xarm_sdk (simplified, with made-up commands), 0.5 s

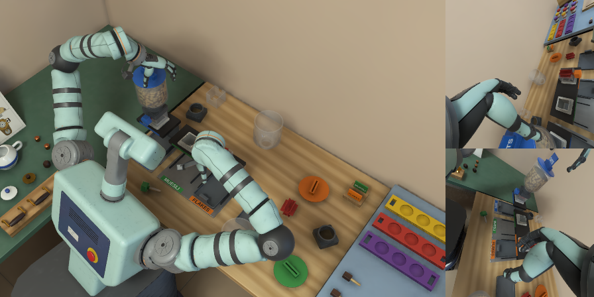R 364 -133 312, -14 -18 -97, 58 78 -23, 46, tips 13 10 104, 18 69 105, 3 69 105. L 455 145 432, 2 5 -100, -91 42 0, 74, tips 12 4 105, 18 -83 105, 3 -82 106. Base. Camera -143 -721 1478, 42 42 -80, 70 -71 -1
right.set_servo_cartesian([363.8, -133.3, 311.8, -166.9, -0.5, 143.5])
right.set_gripper_position(488)
right.move_thumb(12.8, 10.0, 104.4)
right.move_index(18.1, 69.1, 105.4)
right.move_middle(3.1, 68.7, 105.5)
left.set_servo_cartesian([454.9, 145.2, 431.8, 179.9, 2.8, -115.0])
left.set_gripper_position(779)
left.move_thumb(12.3, 4.0, 104.9)
left.move_index(17.6, -82.9, 105.1)
left.move_middle(3.4, -82.1, 105.5)
base.move(0.0, 0.0, 0.0)

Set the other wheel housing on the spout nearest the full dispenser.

right.set_servo_cartesian([363.8, -133.0, 311.6, -166.9, -0.5, 143.5])
right.move_thumb(12.8, 9.7, 104.4)
right.move_index(18.0, 69.3, 105.4)
right.move_middle(3.2, 67.9, 105.5)
left.set_servo_cartesian([536.8, 229.5, 450.3, 180.0, 12.7, -131.0])
left.move_thumb(12.4, 3.9, 104.9)
left.move_index(17.6, -82.6, 105.5)
left.move_middle(3.5, -82.3, 105.5)
